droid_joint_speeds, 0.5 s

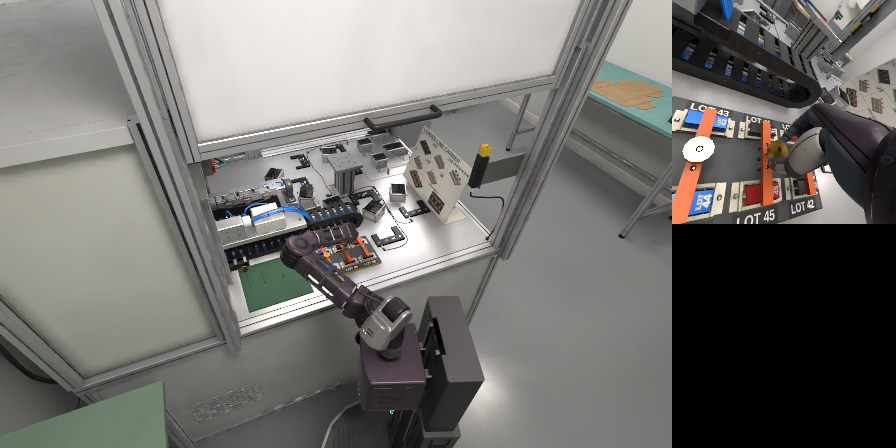R joints 113 29 93 116 -67 -47 -60, 131 -609 82, 4 0 -100, -19 -98 -1, 11, tips 13 22 104, 13 53 105, 6 38 53, -9 36 47, -18 35 43. Torso joints 602. Base. Camera 200 480 1252, -2 -72 -69, -100 3 0

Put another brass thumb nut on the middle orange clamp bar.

[-0.01, 0.01, 0.02, 0.00, 0.02, 0.00, -0.01, 1.00, 0.000, 0.000, 0.000, 0.000, 0.000, 0.000, 0.000, 0.000, 0.000, 0.000, 0.000, 0.000, 0.000, 0.000, 0.000, 0.000, 0.000, 0.000, 0.000]
